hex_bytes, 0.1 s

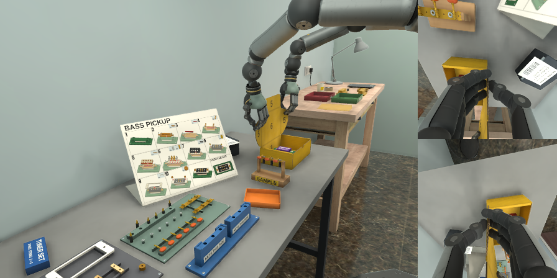R 374 332 1432, -13 98 -16, 76 0 -65, 0, tips 0 -7 144, 23 -1 143, 0 9 147, -23 6 146. L 189 330 1188, 12 98 18, -81 -1 58, 0, tips 0 9 144, 23 -2 144, 0 -7 147, -23 -6 146. Base. Camera 516, -1 31 95, 100 4 0

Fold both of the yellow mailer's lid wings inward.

800800800800800800FFF800800800800800800800800800800800800800800800800800800FFF800800800800800800800800800800800800800800800
